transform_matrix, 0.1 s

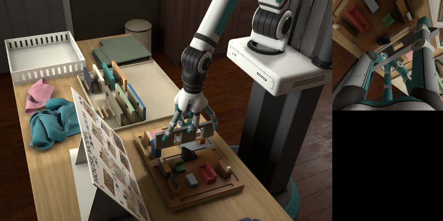R 483 190 148, 3 0 -100, -3 -100 0, 8, tips 0 -13 146, 95 -31 143, 6 9 146, -7 9 146, -89 -29 145. Base. Camera 920 954 867, -34 -73 -60, -92 40 3
matrix: 0.999 -0.025 0.026 0.483 -0.025 -1.000 0.003 0.190 0.026 -0.003 -1.000 0.148; gripper: 0.008; thumb: 0.000 -0.013 0.146; index: 0.095 -0.031 0.143; middle: 0.006 0.009 0.146; ring: -0.007 0.009 0.146; little: -0.089 -0.029 0.145
base: 0.000 0.000 0.000

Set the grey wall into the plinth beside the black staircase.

matrix: 0.999 -0.028 0.029 0.482 -0.028 -1.000 0.001 0.189 0.029 -0.002 -1.000 0.145; gripper: 0.000; thumb: 0.000 0.002 0.137; index: 0.100 -0.033 0.140; middle: 0.001 -0.003 0.138; ring: -0.002 -0.002 0.139
